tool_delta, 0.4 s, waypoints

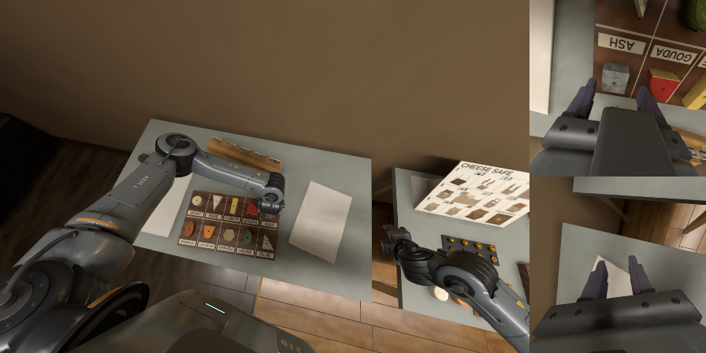R 439 650 37, 34 86 39, 21 34 -92, 36. L 24 795 149, 2 100 9, -99 1 14, 69. Base. Head 22 69. Camera 865, 0 93 36, 100 0 0

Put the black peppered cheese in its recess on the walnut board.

R499500500 L457661494495489493500 B500500500
